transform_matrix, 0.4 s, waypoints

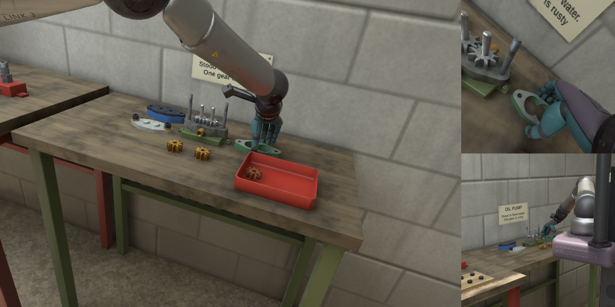R 550 -517 15, 0 0 -100, 99 -11 0, 70, tips 15 5 124, 21 90 125, 4 89 125, -13 90 122, -27 91 109. Base. Camera -213 -498 389, 88 6 -47, 14 -98 14
matrix: 0.114 0.994 -0.002 0.550 0.994 -0.114 -0.001 -0.517 -0.001 -0.002 -1.000 0.015; gripper: 0.070; thumb: 0.015 0.005 0.124; index: 0.021 0.090 0.125; middle: 0.004 0.089 0.125; ring: -0.013 0.090 0.122; little: -0.027 0.091 0.109
base: 0.000 0.000 0.000

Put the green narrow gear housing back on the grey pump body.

matrix: 0.114 0.993 -0.002 0.550 0.993 -0.114 -0.001 -0.517 -0.001 -0.002 -1.000 0.015; gripper: 0.053; thumb: 0.015 0.014 0.124; index: 0.021 0.080 0.125; middle: 0.004 0.080 0.125; ring: -0.013 0.082 0.122; little: -0.027 0.086 0.110
